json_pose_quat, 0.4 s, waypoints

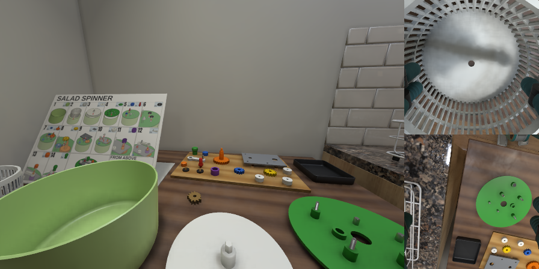R 241 -415 302, 0 1 -100, 0 100 1, 126, tips 0 -75 146, 12 74 147, -12 74 147. L 473 437 69, 1 1 -100, 0 -100 -1, 109, tips 0 64 146, 12 -63 147, -12 -63 147. Base. Head -7 13. Camera 201 -11 233, 97 -11 -22, -11 -99 0
{"right": {"position": [0.241, -0.415, 0.302], "rotation": [0.001, -0.001, 1.000, 0.004], "gripper": 0.126, "thumb": [0.000, -0.075, 0.146], "index": [0.012, 0.074, 0.147], "middle": [-0.012, 0.074, 0.147]}, "left": {"position": [0.473, 0.437, 0.069], "rotation": [0.003, -1.000, 0.000, -0.005], "gripper": 0.109, "thumb": [0.000, 0.064, 0.146], "index": [0.012, -0.063, 0.147], "middle": [-0.012, -0.063, 0.147]}, "base": [0.000, 0.000, 0.000], "head": [-0.114, 0.225]}

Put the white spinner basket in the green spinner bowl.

{"right": {"position": [0.241, -0.416, 0.303], "rotation": [0.000, 0.000, 1.000, 0.000]}, "left": {"position": [0.473, 0.437, 0.061], "rotation": [0.000, -1.000, 0.000, 0.000], "gripper": 0.126, "thumb": [0.000, 0.075, 0.145], "index": [0.012, -0.073, 0.147], "middle": [-0.012, -0.073, 0.147]}}
